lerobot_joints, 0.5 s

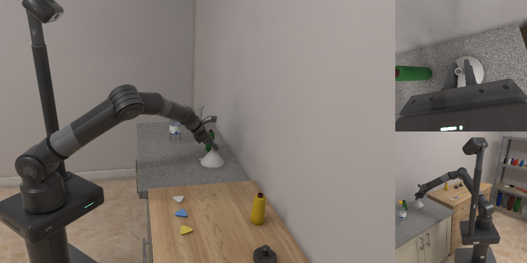R joints -29 52 55 91 -92 44 -102, 419 674 918, 44 48 -76, 73 -68 -1, 17. Camera 1120 -534 1579, -51 77 -39, 83 56 3
{"j1.pos": -29.3, "j2.pos": 51.5, "j3.pos": 55.3, "j4.pos": 90.6, "j5.pos": -92.0, "j6.pos": 43.5, "j7.pos": -101.6, "grip.pos": 15}

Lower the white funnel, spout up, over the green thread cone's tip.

{"j1.pos": -27.7, "j2.pos": 48.6, "j3.pos": 59.1, "j4.pos": 88.6, "j5.pos": -86.0, "j6.pos": 46.5, "j7.pos": -107.9, "grip.pos": 13}
